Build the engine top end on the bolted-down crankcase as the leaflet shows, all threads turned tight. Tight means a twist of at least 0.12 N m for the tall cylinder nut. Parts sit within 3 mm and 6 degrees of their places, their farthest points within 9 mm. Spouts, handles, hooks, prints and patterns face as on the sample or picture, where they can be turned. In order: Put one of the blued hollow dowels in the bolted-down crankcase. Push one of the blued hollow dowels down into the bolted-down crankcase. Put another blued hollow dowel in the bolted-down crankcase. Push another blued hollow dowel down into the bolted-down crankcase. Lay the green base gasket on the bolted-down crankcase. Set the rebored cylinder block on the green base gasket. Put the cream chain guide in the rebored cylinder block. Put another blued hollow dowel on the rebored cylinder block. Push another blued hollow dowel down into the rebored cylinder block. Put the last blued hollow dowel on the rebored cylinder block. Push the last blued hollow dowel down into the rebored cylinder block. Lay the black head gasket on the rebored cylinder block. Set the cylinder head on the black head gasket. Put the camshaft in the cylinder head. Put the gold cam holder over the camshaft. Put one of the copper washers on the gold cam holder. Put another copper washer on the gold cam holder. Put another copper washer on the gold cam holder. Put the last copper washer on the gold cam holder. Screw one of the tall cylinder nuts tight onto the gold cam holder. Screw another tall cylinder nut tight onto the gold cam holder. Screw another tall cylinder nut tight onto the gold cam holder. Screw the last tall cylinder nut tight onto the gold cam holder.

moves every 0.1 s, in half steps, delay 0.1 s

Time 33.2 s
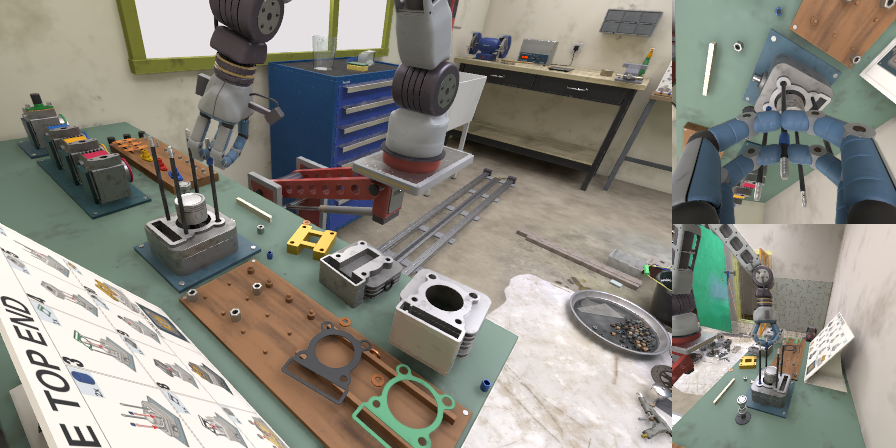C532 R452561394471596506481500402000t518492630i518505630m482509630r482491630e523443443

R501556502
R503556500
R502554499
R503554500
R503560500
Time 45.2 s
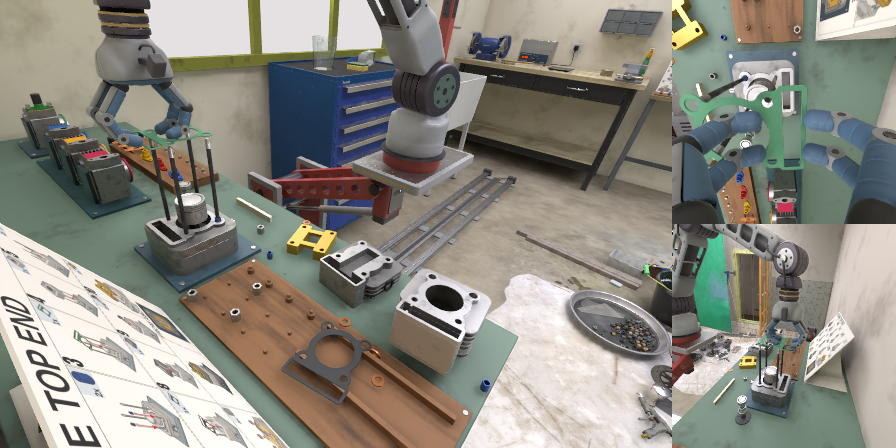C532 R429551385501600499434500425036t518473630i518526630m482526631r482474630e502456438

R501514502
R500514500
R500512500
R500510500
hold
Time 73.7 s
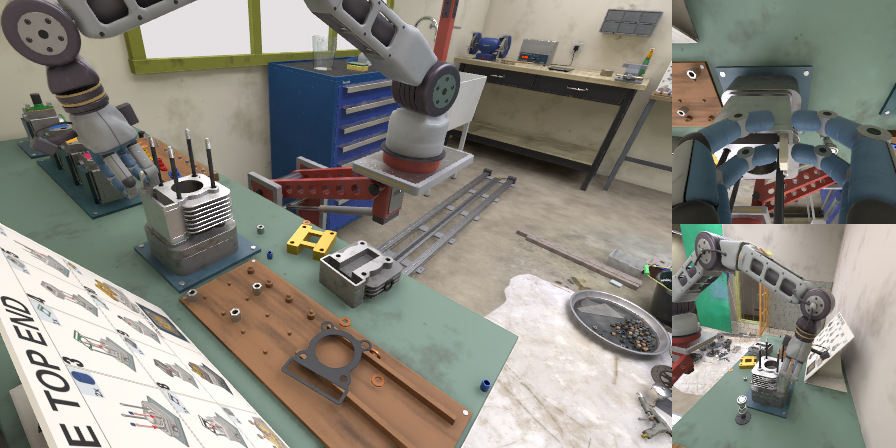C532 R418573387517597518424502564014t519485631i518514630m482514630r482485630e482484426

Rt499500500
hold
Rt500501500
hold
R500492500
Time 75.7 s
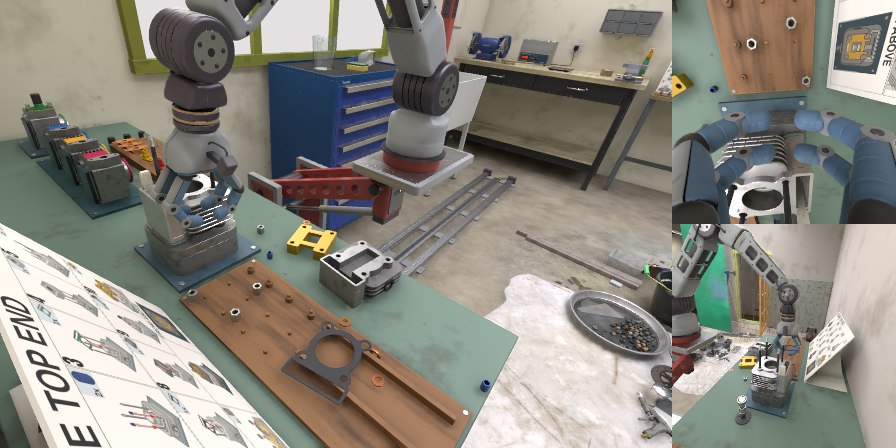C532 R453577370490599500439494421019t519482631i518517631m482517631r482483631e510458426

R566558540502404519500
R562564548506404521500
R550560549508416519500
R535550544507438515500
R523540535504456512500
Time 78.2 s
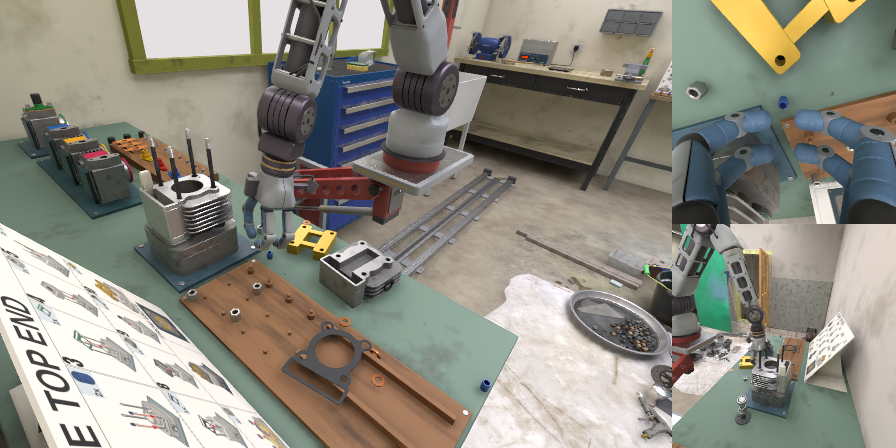C532 R472600390482598491553502415019t519482631i518517631m482517631r482483631e513455428

hold
hold
R498510501
R496522498
R495532497
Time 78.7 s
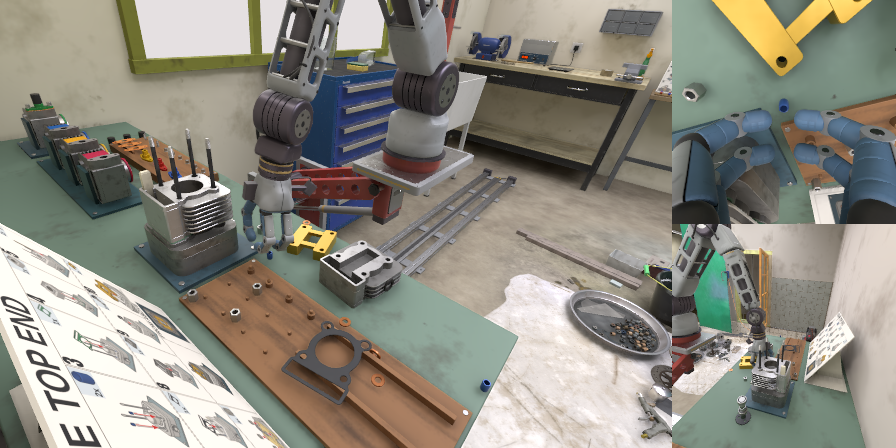C532 R472601390484598491554501416019t519482631i518517631m482517631r482483631e512456428

R493534495
R495532497
R495524497498502501500t500502500i500498500m500498500r500502500
R496512498495502504500t500506500i500495500m500495500r500505500
R497504500494500505500i500495500m500495500r500505500
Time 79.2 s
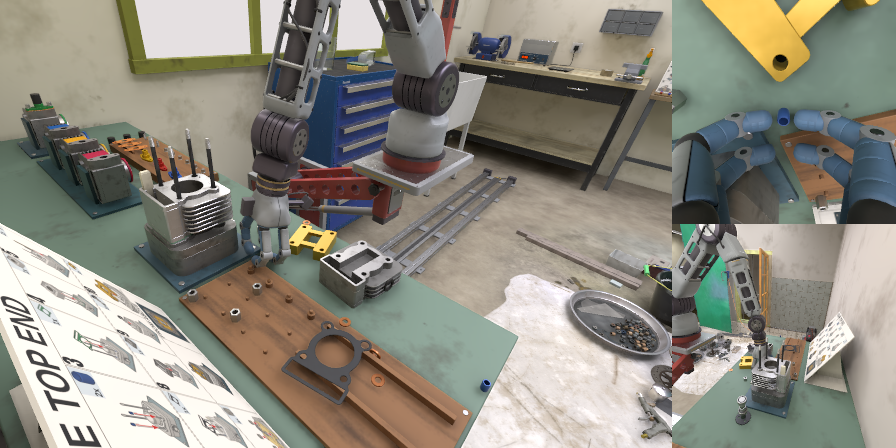C532 R470609389484598491554501416019t519482631i518517631m482517631r482483631e507461424

Ri500495500m500495500r500505500
Rt500503500i500495500m500495500r500505500
R502500499498500501500t500498500i500500499m500495500r500505500
Rm500495500r500505500
Ri500501499m500495499r500505499
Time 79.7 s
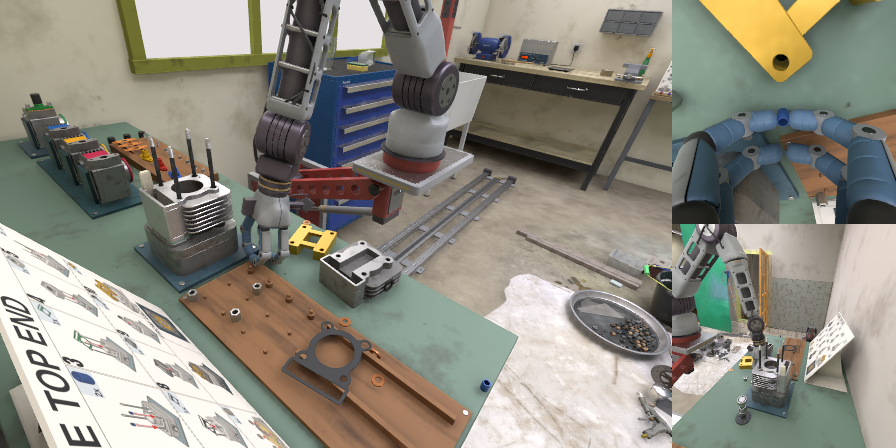C532 R470610389482598488554500416009t519487631i518512631m482509631r482491631e507461424

Rt500504498i500495498m500497497r500503497
Rt500507497i500490496m500494495r500506495
Rt500502500i500499501m500498500r500502500
Rt500501500i500499500m500498500r500502500
R500492500t500504498i500495497m500495498r500505498
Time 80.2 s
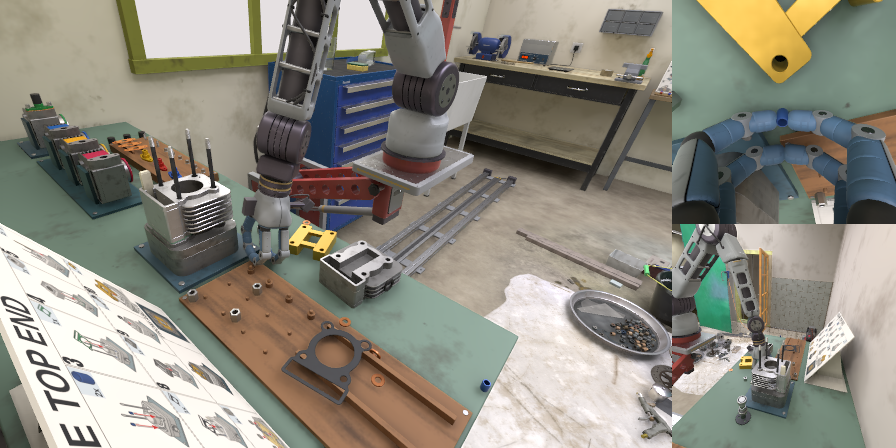C532 R470610389482598488554500416008t519488631i518511631m482506630r482493630e507461424

R500478500t500507496i500490494m500491494r500509494
R502456506501498502500m500490494r500510494
R504432515504492505500t500507496i500490495m500490494r500510494
R505406525508484507500
R501384536512478508500
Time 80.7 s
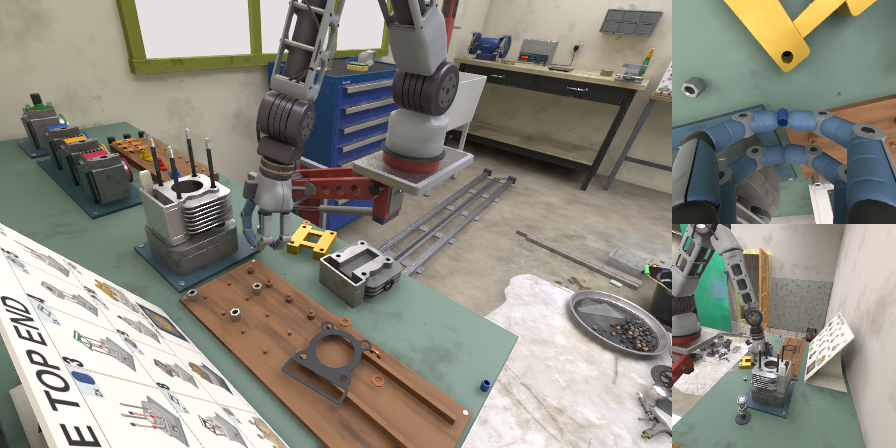C532 R470599390480597489557502418006t519489630i518511630m482506630r482494630e512456428

R492370545513474507500
R479366548513472503500
R464370545510472497500
R449374539507472492500
R430382531501472492500
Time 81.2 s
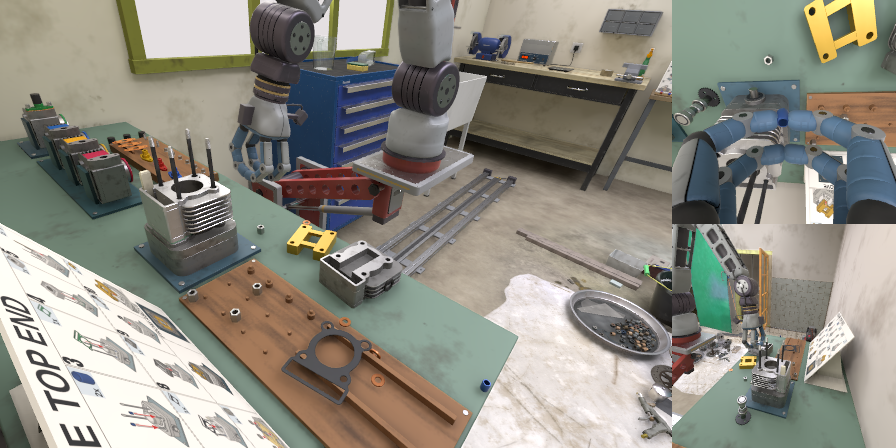C532 R466567401480598493574510433006t519489630i518511630m482506630r482494630e527440449

R410392522495474491500
R394416509491474492500
R384444493489476493500
R397472483491480495500
R424490482493486498500
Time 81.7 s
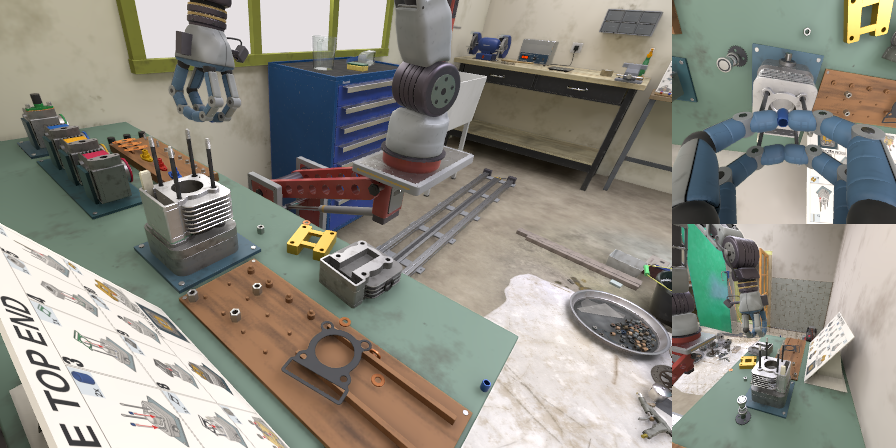C532 R445547404489598484586502449006t519489630i518511630m482506630r482494630e523439457

R459498487
R482502494
hold
hold
hold
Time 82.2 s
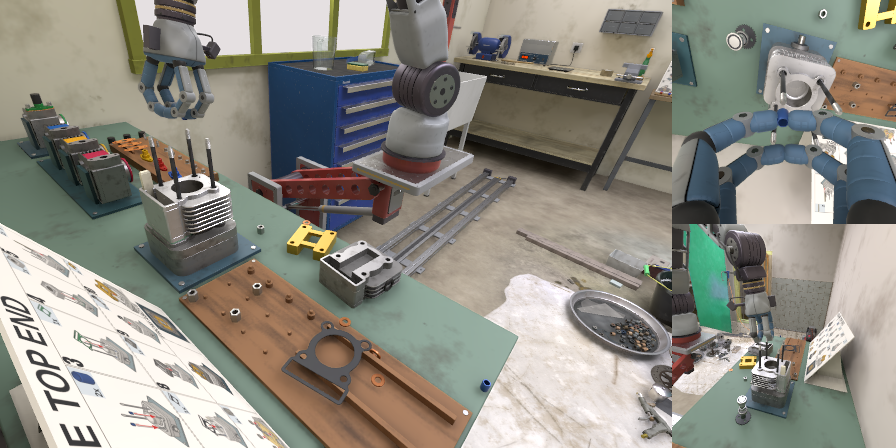C532 R434545401491598480589499455006t519489630i518511630m482506630r482494630e515443454

R502508499
R502518499502498499500
R500522500
R500520500
R500516500
R500516500
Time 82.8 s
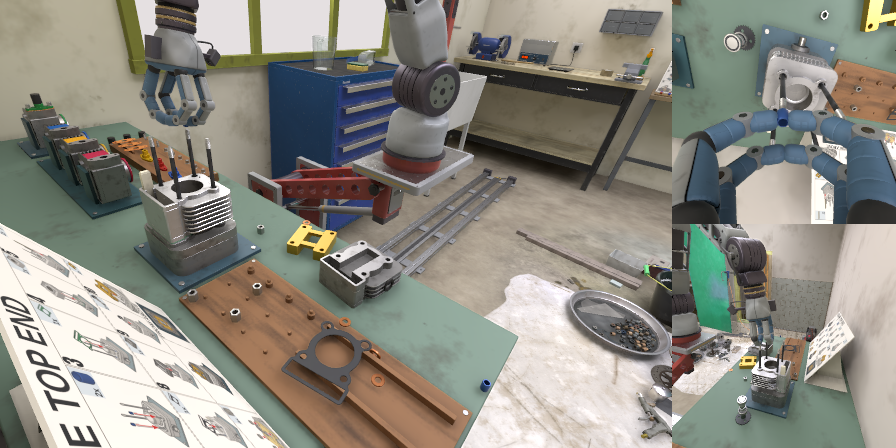C532 R434549401492598481589499455006t519489630i518511630m482506630r482494630e513444453

R500512500
R500510500
hold
hold
hold
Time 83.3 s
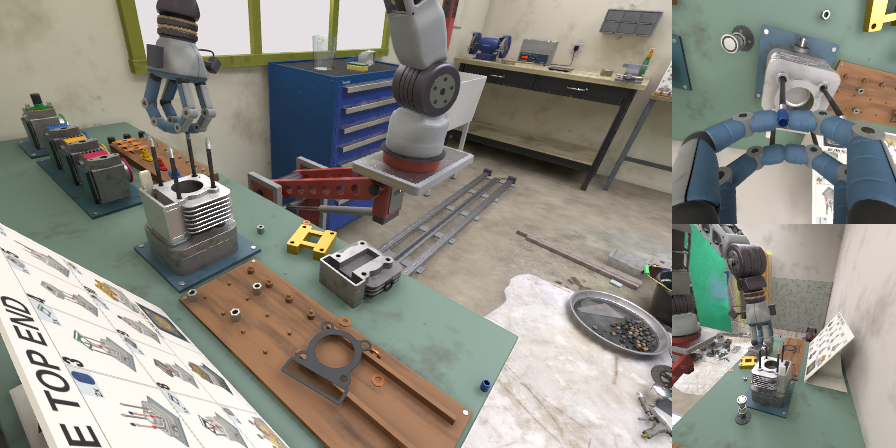C532 R434552401491598481589499455006t519489630i518511630m482506630r482494630e512445453

R500510500
R500518500
R500528500
R500532500
R500532500
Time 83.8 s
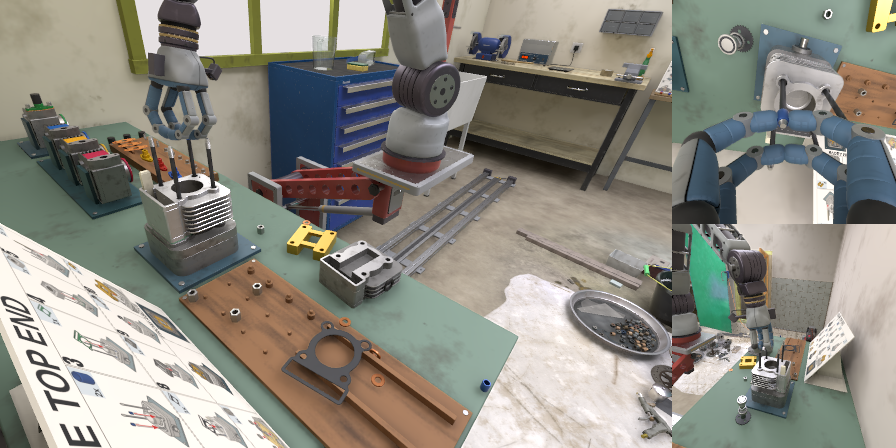C532 R434555401491598481589499455006t519489630i518511630m482506630r482494630e511445452

R500526500
R500516500
hold
R500502500
hold
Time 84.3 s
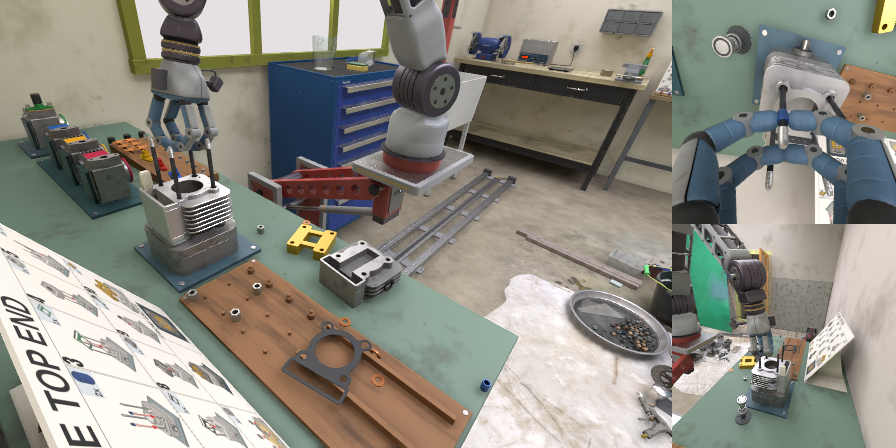C532 R434560401491598481589499455006t519489630i518511630m482506630r482494630e509447451

hold
R500498500496500501500t500503498i500494497m500495497r500505497
R500498500493502503500t500500499i500499500m500499500r500501500
Rt500499500i500501500m500501500r500499500
hold
Rt500499500i500501500m500501500r500499500
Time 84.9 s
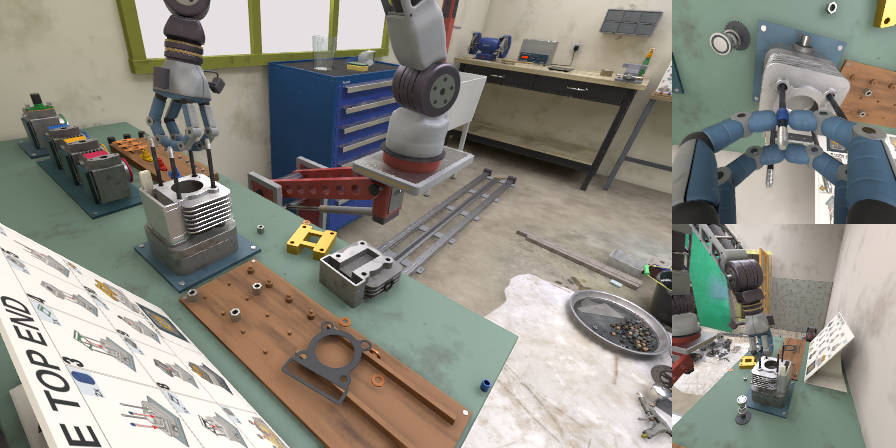C532 R434560401490597478589499455008t519487630i518512630m482507630r482493630e510446452

Ri500501500m500501500r500499500
Rt500495500i500505500m500505500r500495500
Rt500493500i500508500m500509500r500491500
Rt500495500i500506500m500509500r500491500
Rt500499500i500502500
Rt500502500
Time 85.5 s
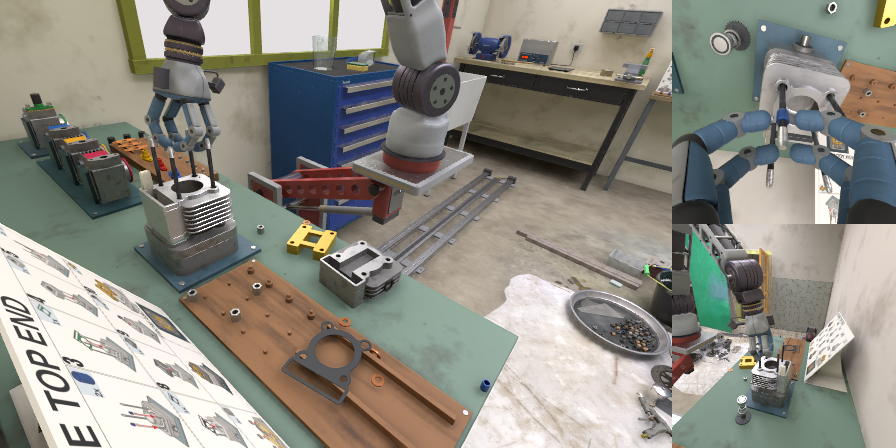C532 R434560401490597478589499455021t519481630i518518630m482514630r482486630e510446452

hold
hold
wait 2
R501492504
R505484509
R510484522
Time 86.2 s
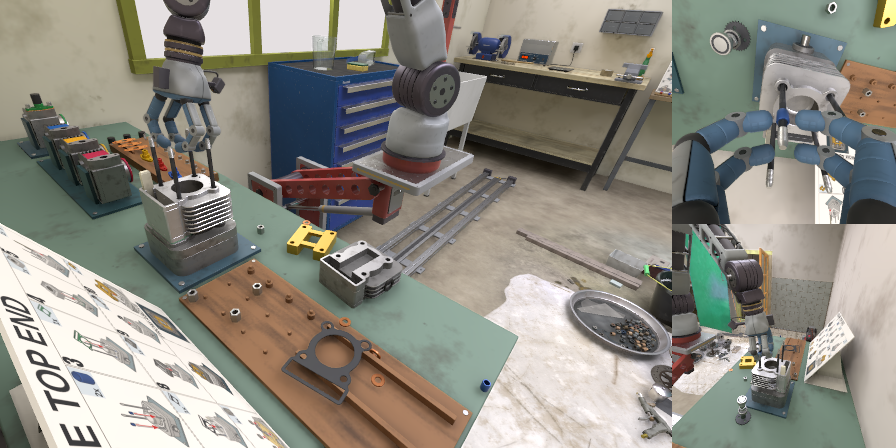C532 R434559401490597478589499455019t519483630i518518630m482517630r482483630e510446452

R516492533503498500500
R517496537504498499500
R515498529t500502500i500499500m500498500r500502500
R508500517t500505500i500495500m500495500r500505500
R503506507
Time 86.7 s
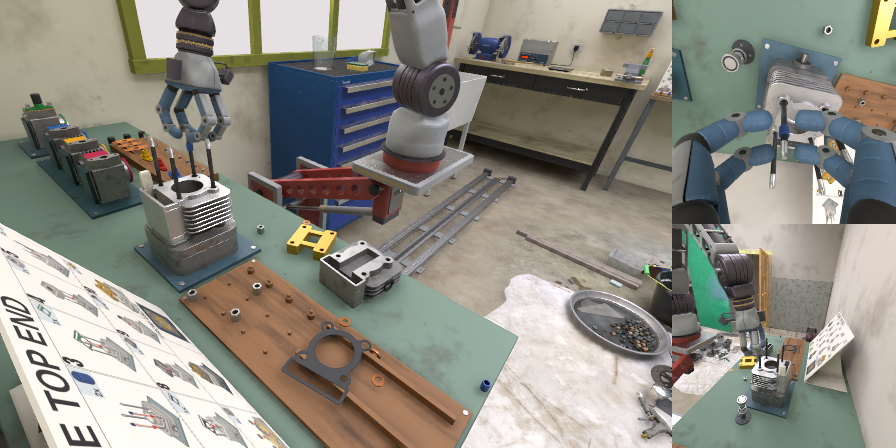C532 R437557407490597480590500455019t519483630i518518630m482517630r482483630e514443456

Rt500504500i500495500m500495500r500505500
Rt500503500i500495500m500495500r500505500
Rt500503500i500495500m500495500r500505500
Rt500503500i500495500m500495500r500505500
Rt500503500i500495500m500500499r500499500
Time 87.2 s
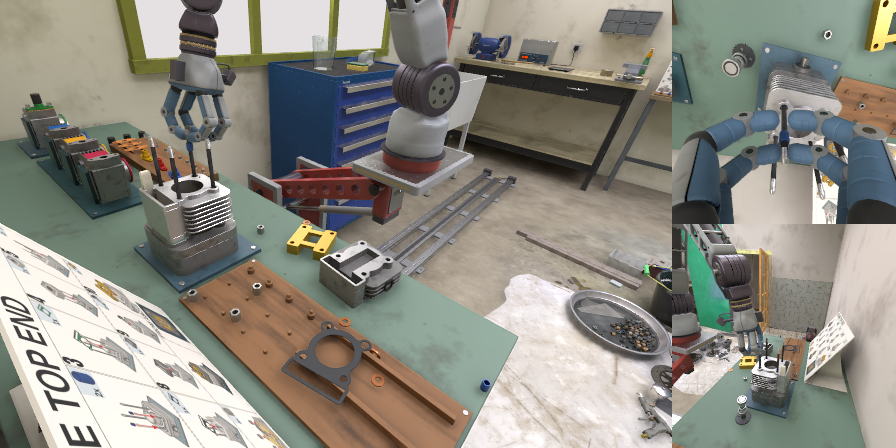C532 R438558409490597480590500455005t519489630i518511630m482511631r482489631e514443456

Rt500504500i500495500m500501499r500499499
Rt500504500
Rt500502500i500499500m500499500r500501500
Rt500500498i500497498m500496498r500504498
hold
Rt500501498m500495498r500505498
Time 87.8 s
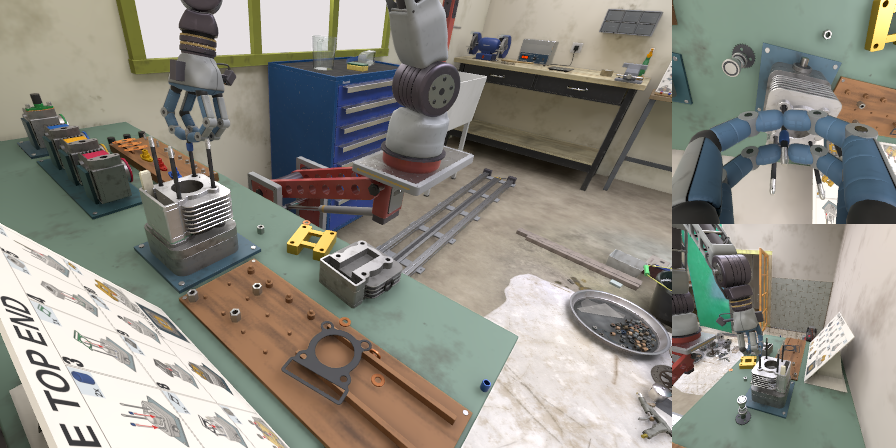C532 R438558409490597480590500455000t519493631i518506631m482511631r482489631e514443456

Ri500497498
Ri500497499
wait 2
R500504500
R500510500
R500516500
R500522500
R500532500
R500544500
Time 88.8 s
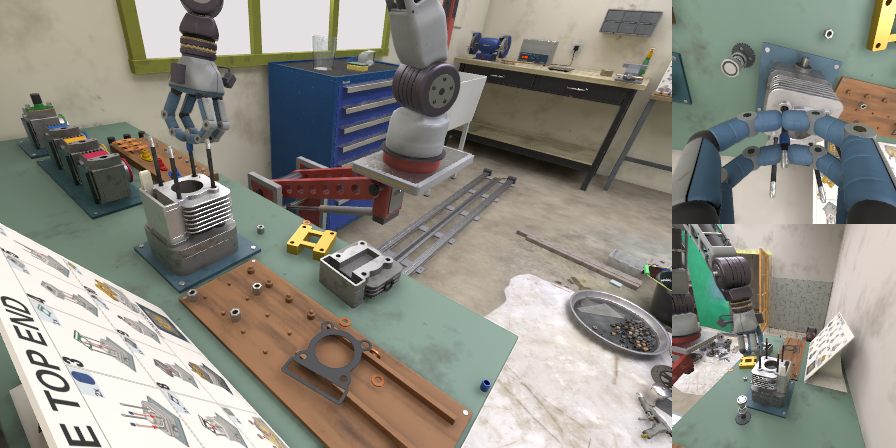C532 R438559409490597479590500455000t519492630i518505630m482510629r482491629e513443456

R501550502m500496500
R501552502
R503550500
R502546499
R500542500
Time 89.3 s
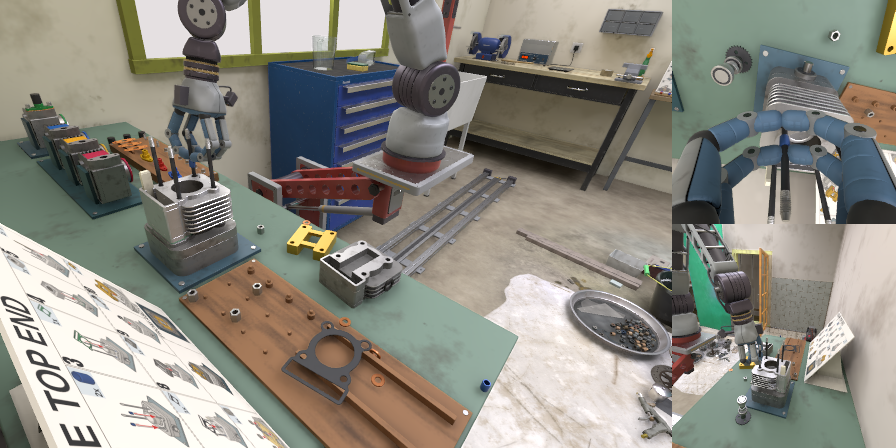C532 R438569409490597479590500455000t519492630i518505630m482510629r482491629e509446454

R501540502
R501546502m500496501
R503548500
R503546500
R503542500r500503502
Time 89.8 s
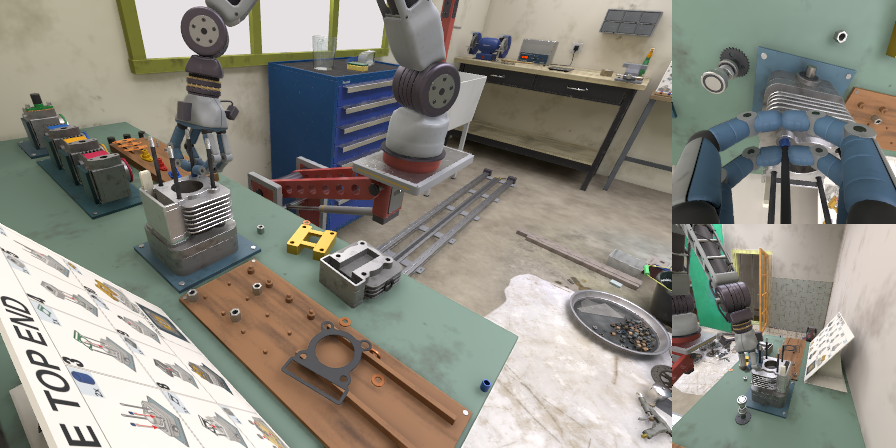C532 R438575409489597479590500455000t519492630i518505630m482510627r482491627e506448452

R503540500
Ri500498498
Ri500498499
hold
Ri500498499
R504524502t499500500i500499499m500496505r500502505
R504504502t500496501i500504500m500500506r500498506
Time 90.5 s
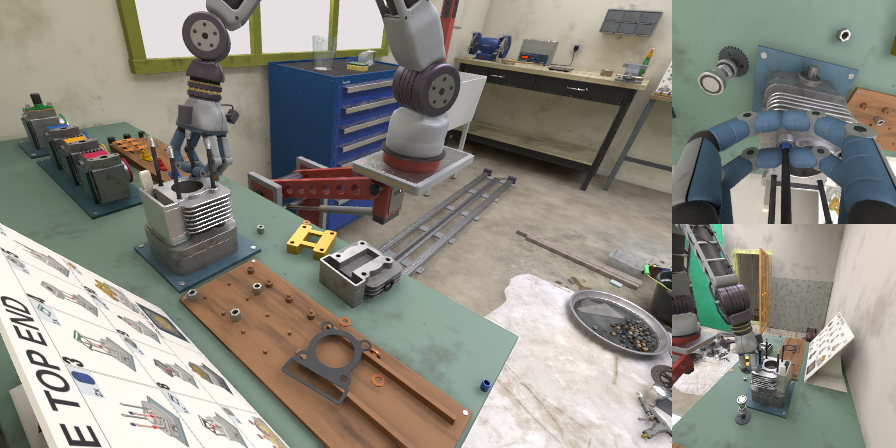C532 R438576409489597478590500455000t519492630i518505630m482511624r482491624e505449452

R504494502t500492501i500510501m500504506r500494506
Rt500492501i500511501m500506504r500493504
R500502500t500495500m500507503r500493503
Ri500504500m500504501r500496501
Rm500501500r500499500
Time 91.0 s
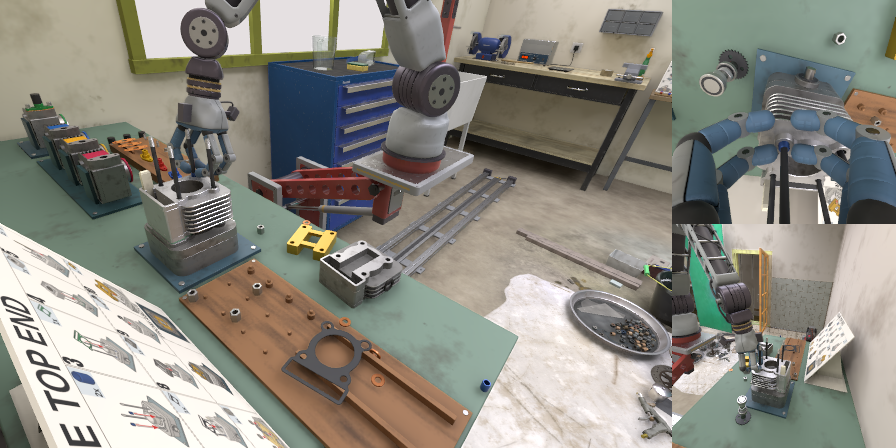C532 R438575409490597479589500455013t519485631i518514631m482514630r482486630e506448452

hold
hold
R506490511
R513480523
R528472531500502500500
R543472524502502499500t500498500i500501500m500501500r500499500
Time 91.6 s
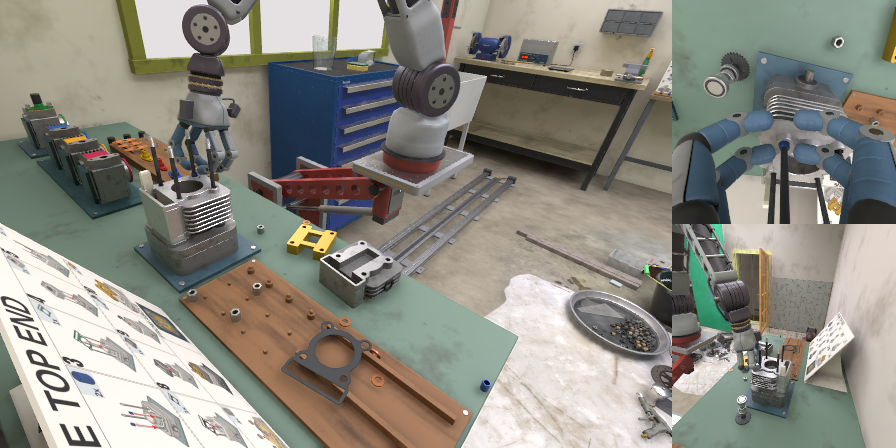C532 R439573411490597480590500455017t519484631i518516631m482517631r482483631e507447454

R570482497503502497500i500502500
R593496469503502497500
R610512445505504496500m500501500r500499500
R615518432505506496500
R615524422506506495500
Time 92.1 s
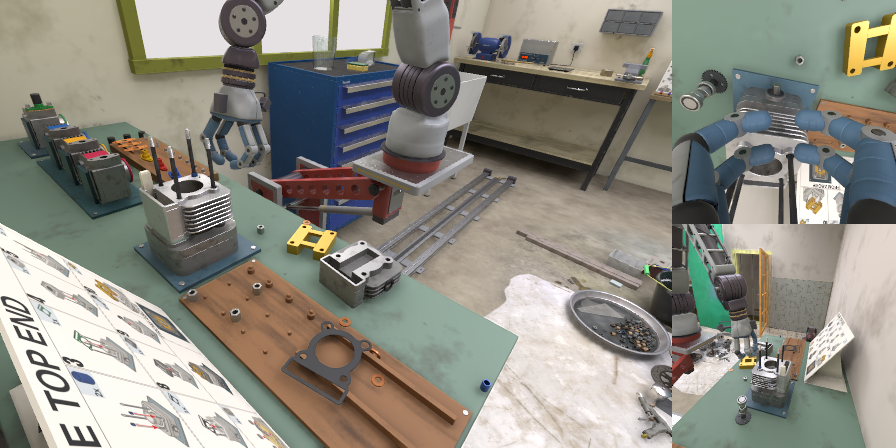C532 R455570410491598481589499454020t519482631i518518631m482517631r482483631e520441454

R612526422505506496500
R609530419505506493500
R609530419505506493500
R608530418505508493500
R608532418506508495500
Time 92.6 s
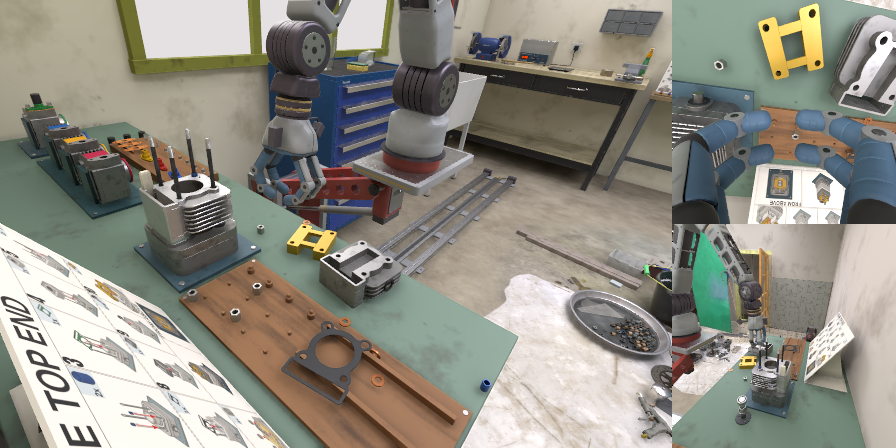C532 R486577389494599488586499448021t519482631i518518631m482518631r482482631e528441443

R607534416506508495500
R606534414505508493500
R605534417505508493500
R605536417505508493500
R604536416506506495500
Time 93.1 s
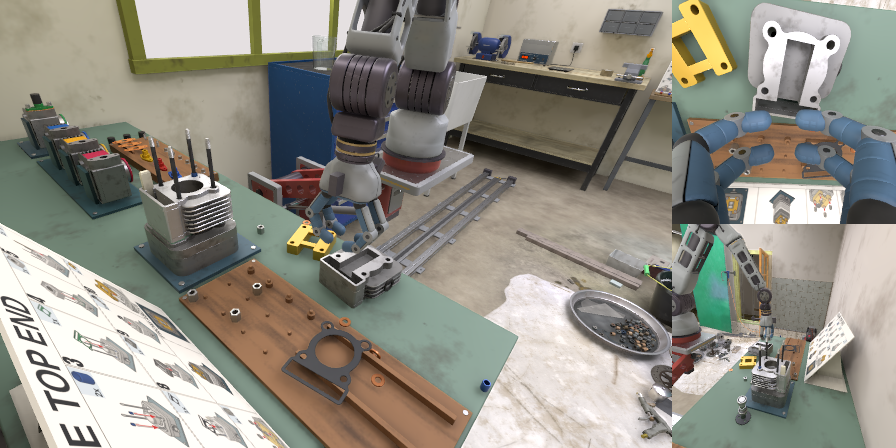C532 R512585369497600494582499443021t519482631i518518631m482518631r482482631e536447426

R604536416506506495500
R604536416506506495500
R604536416506506495500
R604536416505506496500
R604534416503506495500
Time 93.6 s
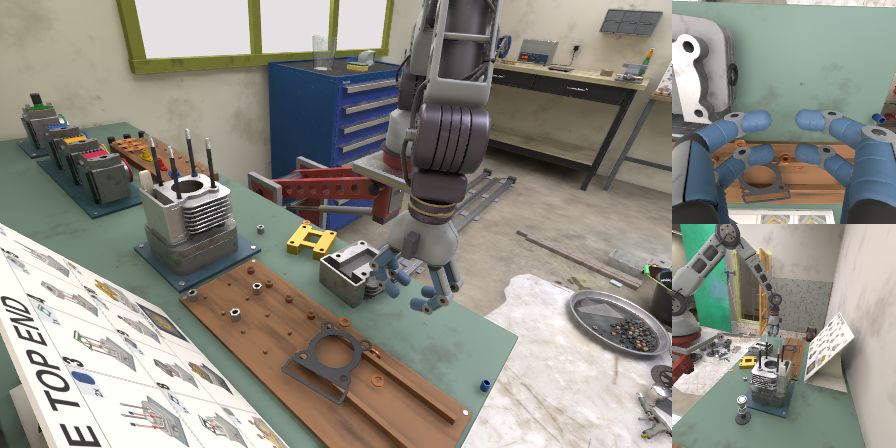C532 R538594348500600500578500438021t519482631i518518631m482518631r482482631e548458407

R599532419503506495500
R590528427
R568520445502502499500
R544510465
R520504484
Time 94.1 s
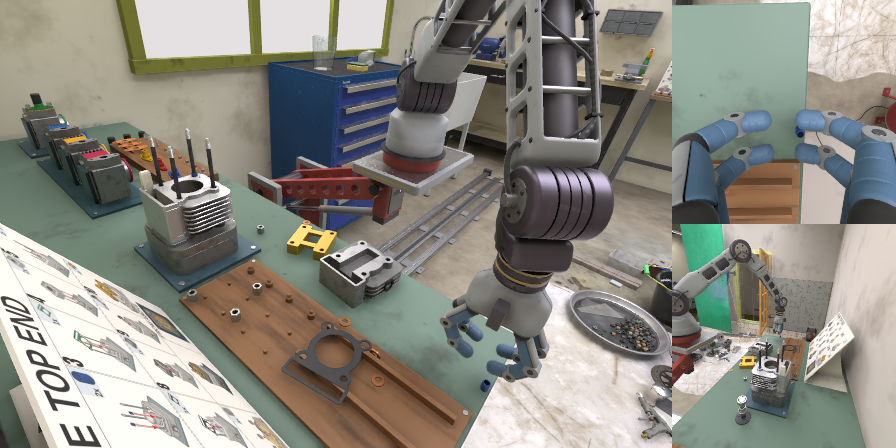C532 R562602329502600504576501435021t519482631i518518631m482518631r482482631e559472394

R508502494
hold
hold
hold
R498510501
R498522501
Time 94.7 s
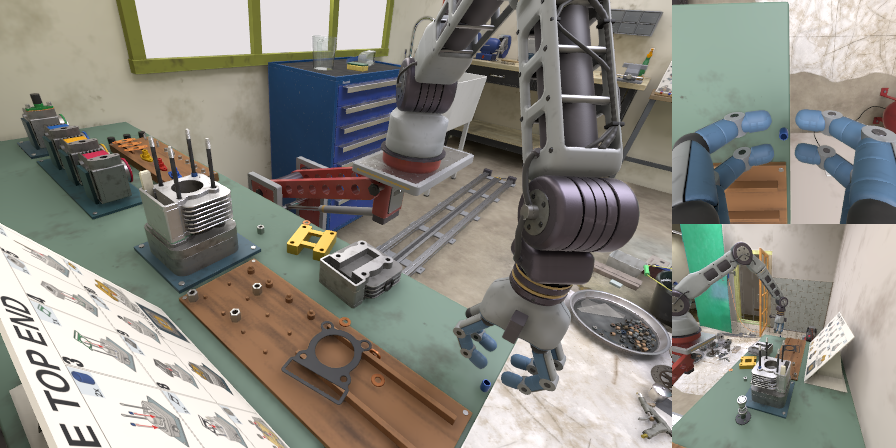C532 R564602327503600504576500435021t519482631i518518631m482518631r482482631e561474393

R498534501
R500536500
R500532500
R500524500t500502500i500498500m500498500r500502500
R500514500496500501500t500506500i500495500m500495500r500505500
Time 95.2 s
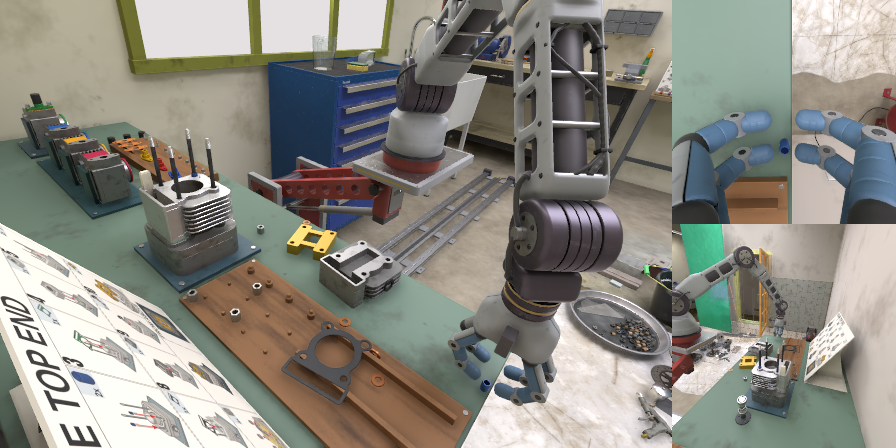C532 R564609327503600504576500435021t519482631i518518631m482518631r482482631e561478390

R500508500493500503500i500495500m500495500r500505500
Ri500495500m500495500r500505500
Rt500503500i500495500m500495500r500505500
Rt500503500i500495500m500495500r500505500
Rt500503500i500495500m500500499r500500499
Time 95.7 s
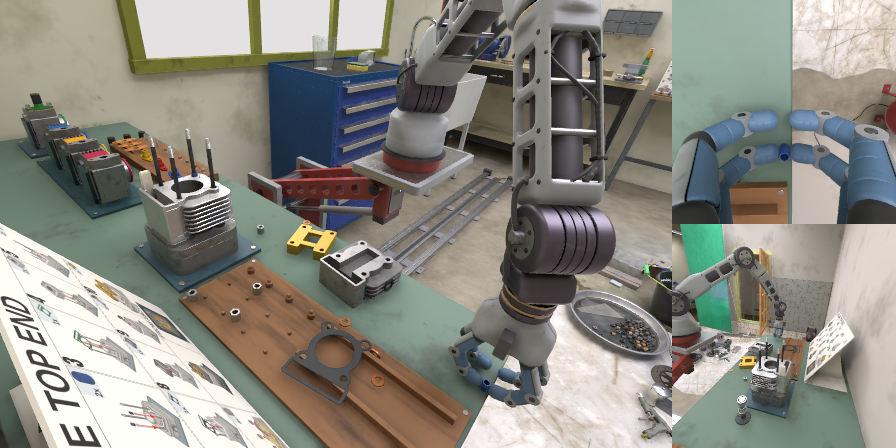C532 R564611327501600500576499435010t519487631i518513631m482513631r482487631e561478390

Rt500504500i500494500m500500499r500500499
Rt500504500i500495500
Rt500504500
Rt500499499i500499499
Rt500501498i500496497m500496498r500504498
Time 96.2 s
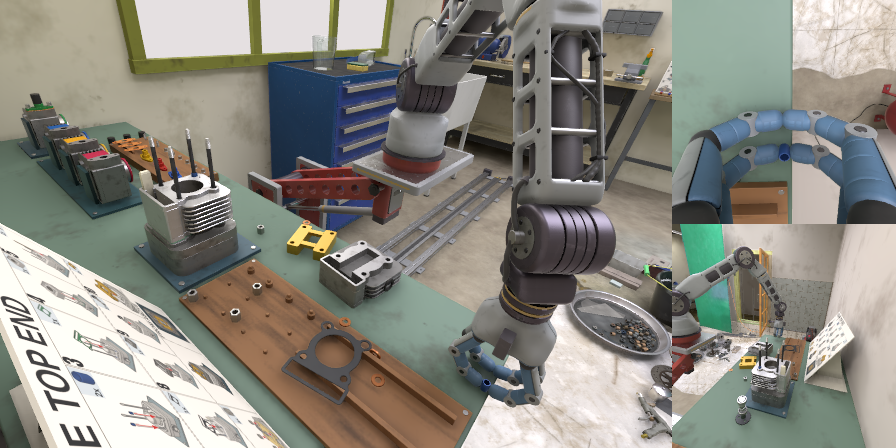C532 R564611327501600500576499435000t519493631i518506632m482513631r482487631e561478390

R500492500
R500480500t500503498i500495497m500494497r500506497
R491464505t500502499i500497498m500497498r500503498
R477448516501502502500m500497499r500503499
R453436531501504502500
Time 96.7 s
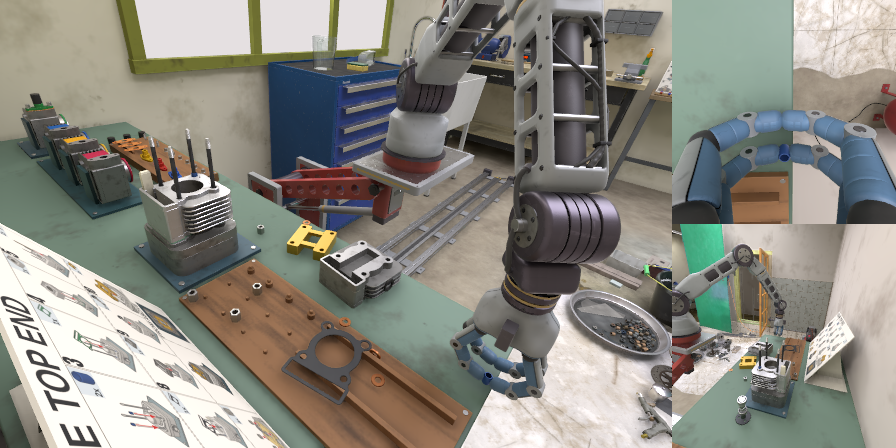C532 R564608327501600500576499435000t519492630i518505630m482511630r482488630e561475392

R428428548500504500500i500497499
R407430560500504500500
R399434566500506500500
R398440567500506500500
R396442569500508500500
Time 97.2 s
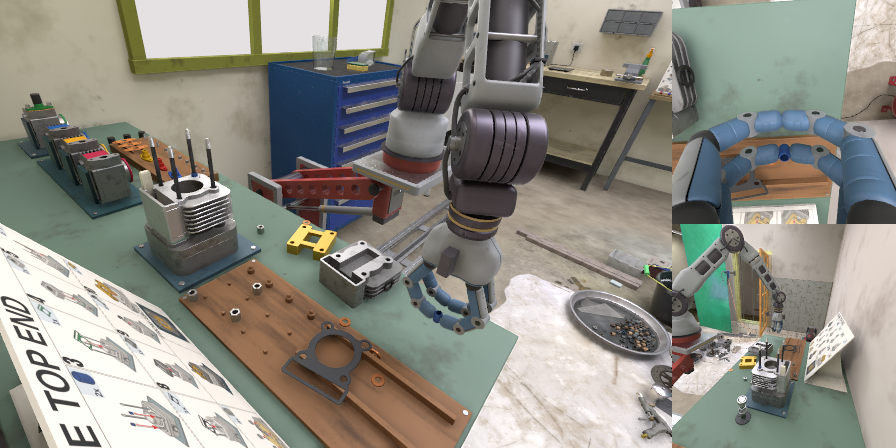C532 R543590341501600500573499432000t519492630i518505631m482512631r482488631e551460405

R396444569503508500500
R395446567503508500500
R393446568501508502500
R393446568500508500500t500501499i500498498
R393448568500508500500
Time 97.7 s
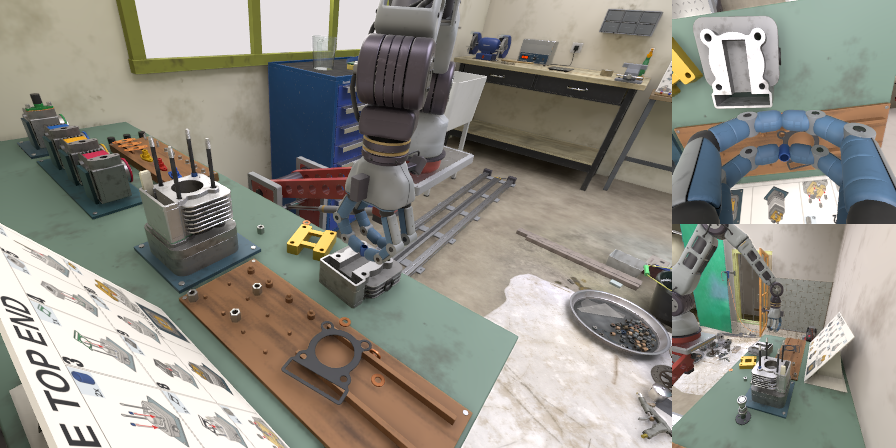C532 R517576358501600500568499427000t519492630i518505631m482512631r482488631e540449422

R395448567503508500500
R395448567501508502500
R392448567501508502500
R390450568500508500500
R392450567502508499500
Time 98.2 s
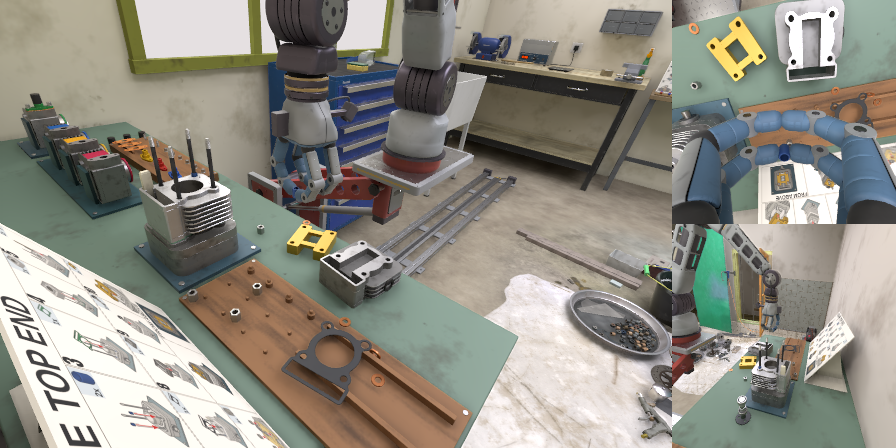C532 R490563375502600500563499422000t519492630i518505630m482512631r482488631e532443437

R392448567501506502500
R392450564501506502500
R394454563501506502500
R399460559
R414468549501504502500
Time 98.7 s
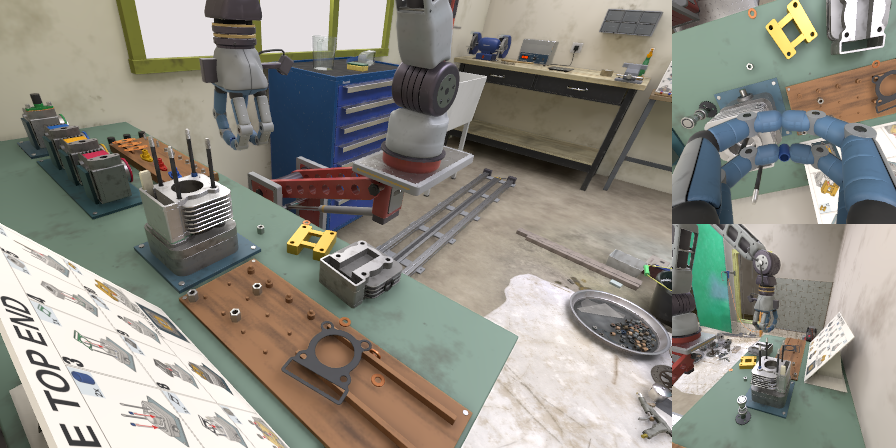C532 R464550391502600500559498419000t519492630i518505630m482512631r482488631e525441446

R440480533
R465492518
hold
R497500503
R500500500500500500500
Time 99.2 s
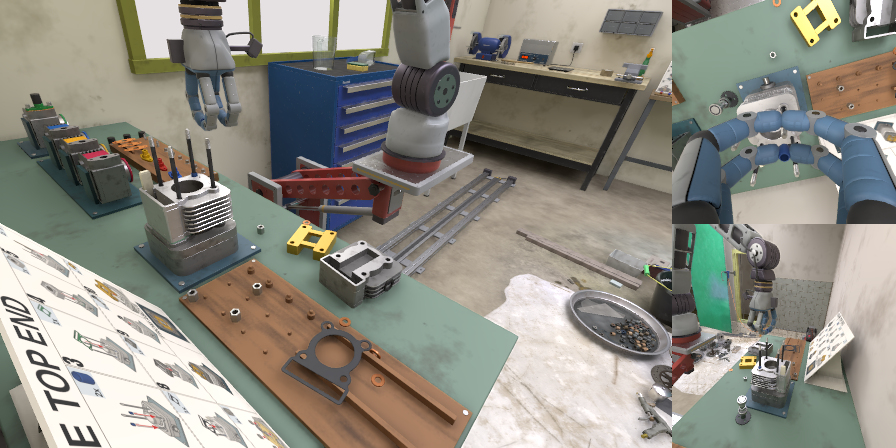C532 R452547397502600500558499418000t519492630i518505630m482512631r482488631e519443449

R500500500
hold
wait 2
R500510500
R502518499
R502522499
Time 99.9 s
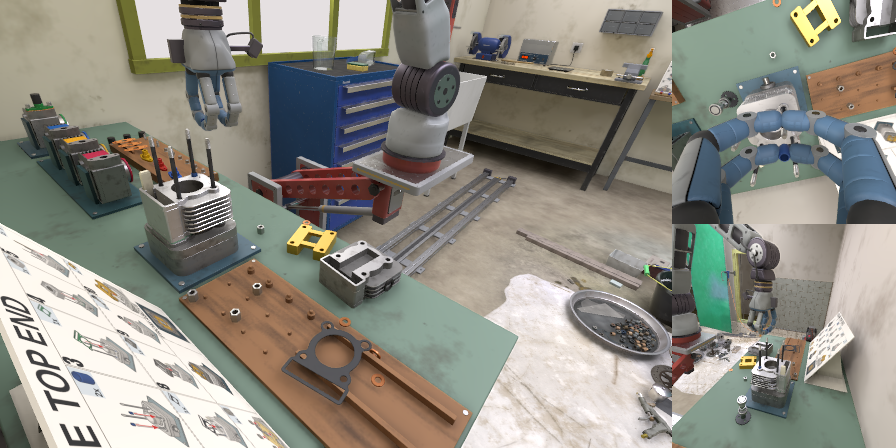C532 R452547397502600500558499418000t519492630i518505630m482512631r482488631e519443449

R500520500503500500500
R501518502
R500514500500500500500
R500510500
R500508500
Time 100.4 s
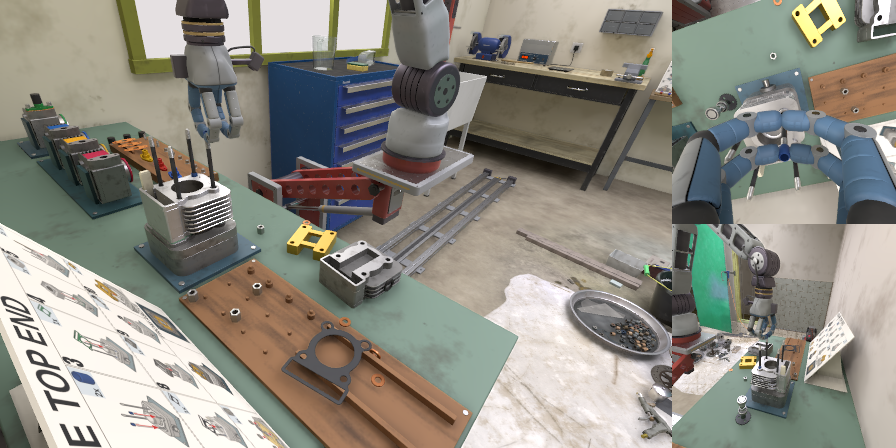C532 R453552398502600501558500418000t519492630i518505630m482512631r482488631e518444447

R500506500
hold
R500502500
hold
hold
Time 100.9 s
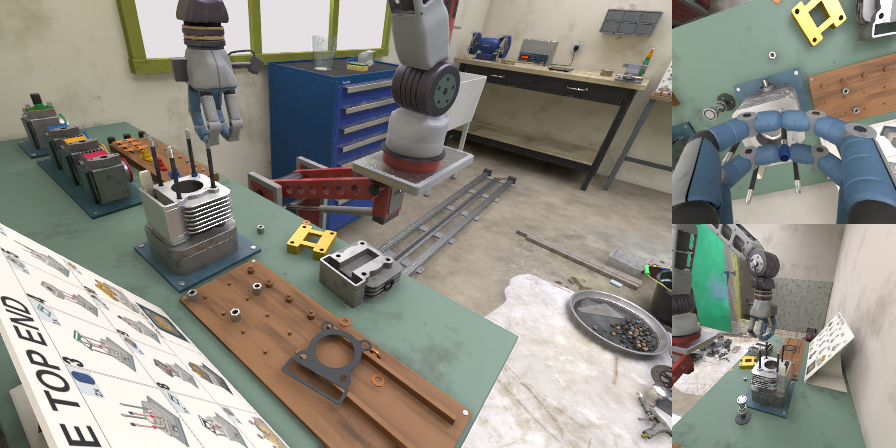C532 R453553397502600500558499418000t519492630i518505630m482512631r482488631e517444447

hold
R500510500
R500518500
R500528500
R500532500
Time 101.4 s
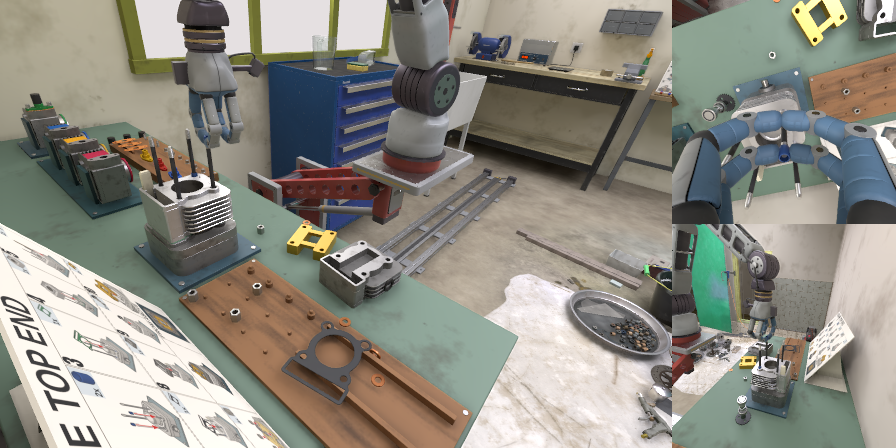C532 R453554398502600500558499418000t519492630i518505630m482512630r482488630e517444447

R500532500
R500526500
R500516500
hold
hold
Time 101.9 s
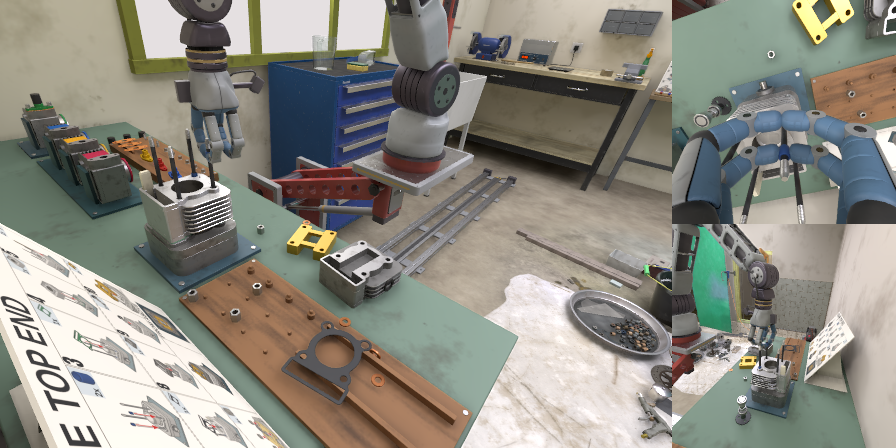C532 R453561398502600501558499418000t519492630i518505630m482512630r482488630e514446445

hold
R500500500503500497500t500499500i500499499m500498499
R500500500505500493500t500496500i500505500m500501499r500499499
R500500500t500491501i500511501m500505500r500496500
Rt500491501i500512501m500506500r500494500
